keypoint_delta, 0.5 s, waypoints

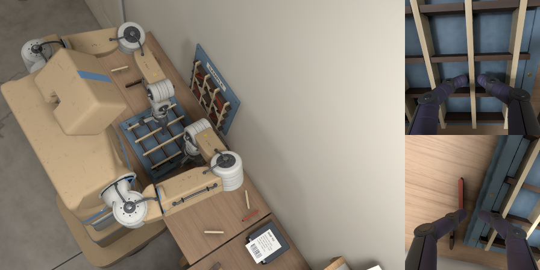R 112 1524 483, 0 100 0, -73 0 68, 15, tips 0 -16 146, 0 15 146. L -15 1538 623, 1 100 -3, -54 3 84, 14, tips 0 16 146, 0 -15 146. Base. Camera 2444, 10 93 36, 99 -10 0

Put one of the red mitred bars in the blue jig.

R500500500496500503503500497t500501500 L444452552505501509491501492t500501501i500499501 B500500500
